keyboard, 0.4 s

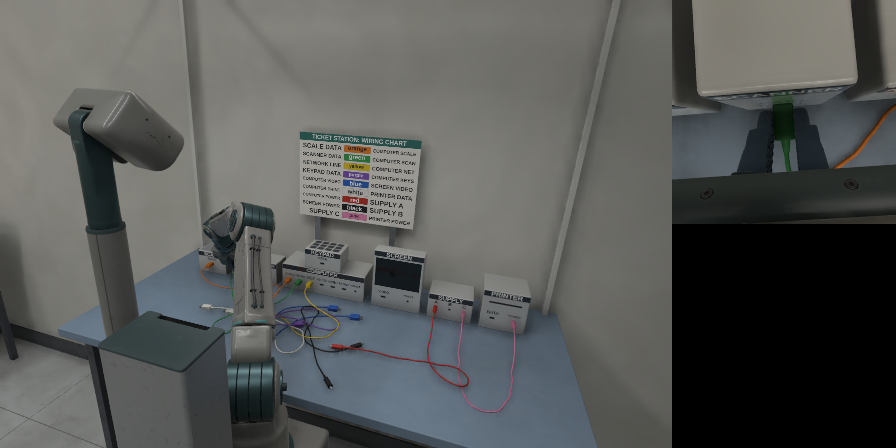R -332 650 1331, 16 88 45, 94 0 -33, 16. Base. Camera 701, 1 33 94, 100 -3 0

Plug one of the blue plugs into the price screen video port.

> a1 r1 s1 z10
